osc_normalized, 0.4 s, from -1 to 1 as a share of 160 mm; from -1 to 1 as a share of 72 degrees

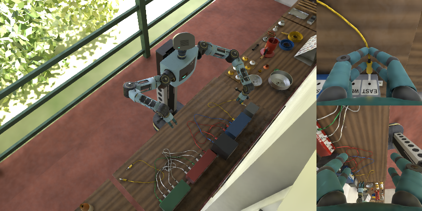R 297 -409 1137, 5 26 -96, -98 18 0, 89, tips 19 -52 131, 19 52 131, -19 52 131, -19 -52 131. L 533 284 849, -8 0 -100, 2 100 -1, 0, tips 19 5 132, 19 -8 132, -19 -12 131, -19 12 131. Base. Camera 822 -987 2594, -39 36 -85, 72 69 -5

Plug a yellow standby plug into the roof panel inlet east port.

[0.000, 0.000, 0.000, 0.000, 0.000, 0.000, -0.59, 0.000, 0.000, 0.000, 0.000, 0.000, 0.000, 0.000, 0.000, 0.000, 0.000, 0.000, 0.000, 0.002, 0.003, -0.005, 0.000, -0.003, -0.001, 1.00, 0.000, 0.000, 0.000, 0.000, 0.000, 0.000, 0.000, 0.000, 0.000, 0.000, 0.000, 0.000, 0.000, 0.000, 0.000]
